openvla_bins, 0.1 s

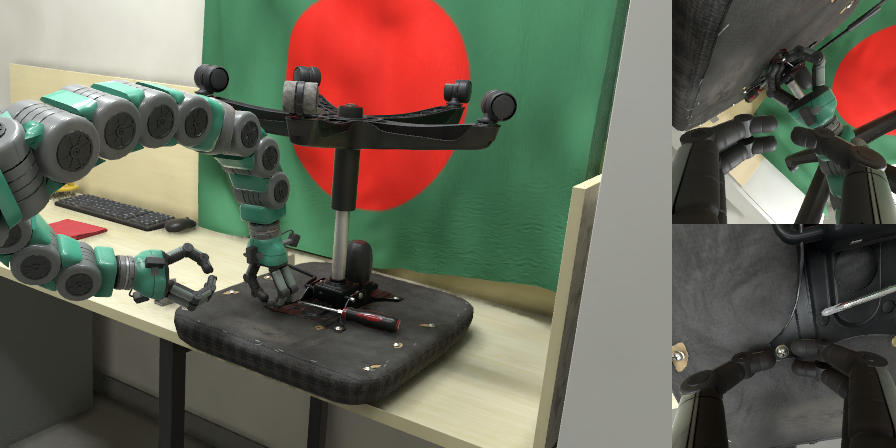R -130 159 1438, 4 94 33, 74 19 -64, 14, tips 0 -17 129, 12 15 131, -12 15 131. L -223 96 1325, 88 7 47, -23 -80 55, 12, tips 0 15 129, 12 -14 130, -12 -14 130. Camera 591, 7 -97 -25

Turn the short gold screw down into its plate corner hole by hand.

129 128 127 127 87 113 28 128 129 128 128 128 128 128 128 128 128 128 128 128 128 128 25 128 128 128 128 128 128 128 128 128
